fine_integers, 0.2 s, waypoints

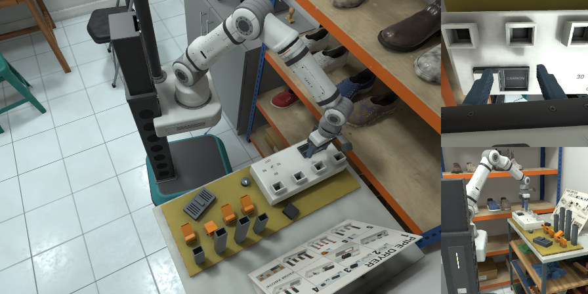R 432 -435 134, 1 0 -100, -96 -28 0, 62. Base. Camera -71 -888 1044, 15 51 -84, 97 -25 2
43246,-43459,13433,-25140,18807,-86,6174,0,0,0

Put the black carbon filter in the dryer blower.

39810,-47401,13334,-25714,18022,-65,6174,5,0,-4
